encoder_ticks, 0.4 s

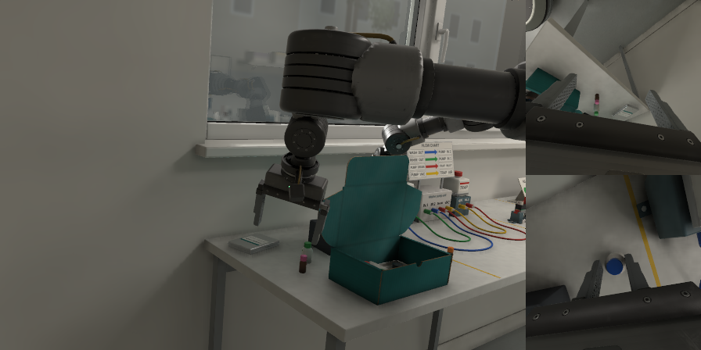R joints 91 25 -128 55 -48 5 -28, 712 -382 859, 29 -12 -95, -40 -92 -1, 36. L joints 94 44 -97 105 -69 -5 82, 571 257 979, 26 -19 -95, 91 39 17, 110. Torso joints 762. Base. Camera 57 988 1248, 61 -77 -18, -77 -63 7
3081,2334,589,2677,1499,2109,1726,36,3122,2550,949,3241,1269,1986,2980,110,762,0,0,2048

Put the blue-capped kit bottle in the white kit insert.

3098,2342,592,2698,1487,2105,1729,18,3122,2551,949,3242,1269,1985,2981,110,762,0,0,2048
